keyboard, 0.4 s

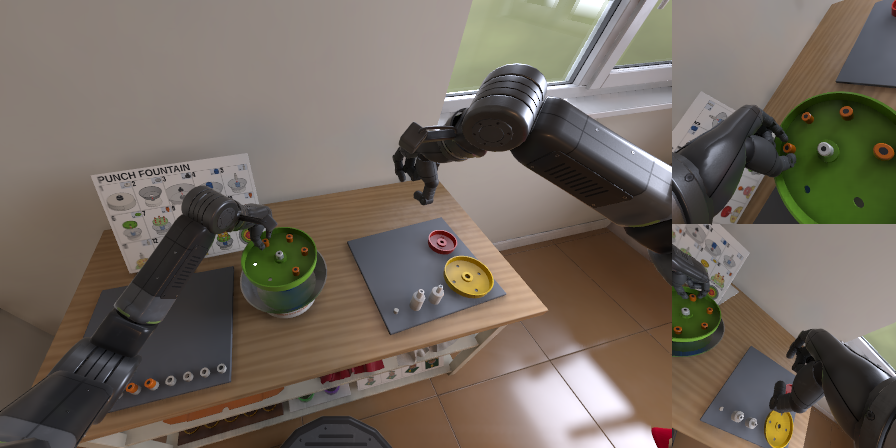R 139 327 401, -1 100 0, -34 0 94, 25, tips 16 19 106, 16 75 108, 6 44 75, -10 41 66, -21 39 59. L -182 528 451, 0 100 0, -26 0 -96, 10, tips 15 -28 125, 15 -65 125, 6 -41 71, -10 -40 65, -21 -39 58. Base. Head 0 46. Camera 1458, 0 72 69, 100 0 0

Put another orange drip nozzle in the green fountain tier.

L> a33 r24 s43 e2 z4 thumb 0 2 -1 index 0 -2 0 middle 0 0 1 ring 0 0 1 little 0 0 1
